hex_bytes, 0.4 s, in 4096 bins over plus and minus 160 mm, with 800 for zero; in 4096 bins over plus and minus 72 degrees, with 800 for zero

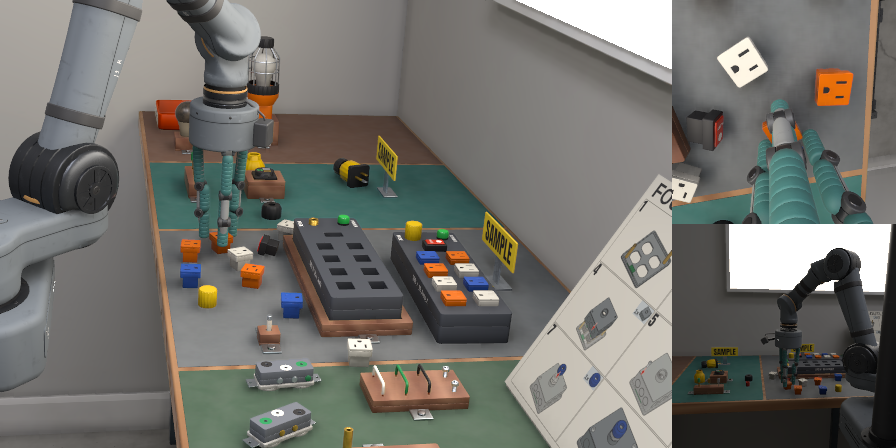R -134 573 1493, 0 100 0, -69 0 -72, 33. Base. Camera 1425, 3 34 94, 100 -7 0

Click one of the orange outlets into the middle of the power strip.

8277F97B380080080ED68800800800
